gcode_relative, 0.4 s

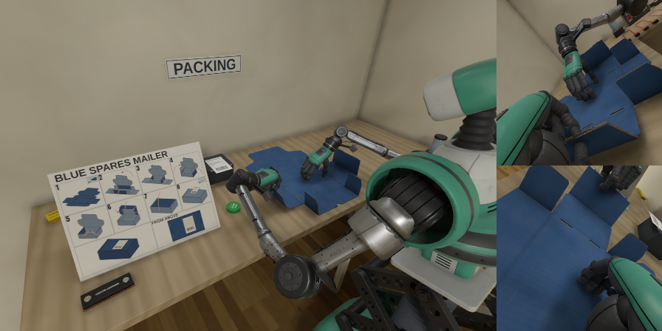R 524 -59 816, 1 0 -100, 11 99 1, 74, tips 15 1 124, 21 92 125, 4 88 124, -12 92 122, -28 93 108. L 492 203 861, 10 -45 -89, -18 87 -46, 0, tips 18 -35 106, 20 -50 107, 6 -44 63, -10 -41 57, -22 -41 51. Base. Camera -102 737 1456, 70 -48 -52, -55 -83 3

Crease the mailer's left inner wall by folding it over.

T1 G91 G1 X0.0 Y0.0 Z0.0 A0.0 B0.0 C0.0 S71.0
T2 G91 G1 X-1.5 Y-40.5 Z31.2 A22.6 B5.0 C1.0 S0.0
T2 M100 (middle) 0.0 -1.0 -1.1
T2 M100 (ring) -0.4 -1.2 -0.7
T2 M100 (little) -0.4 -1.0 -1.1
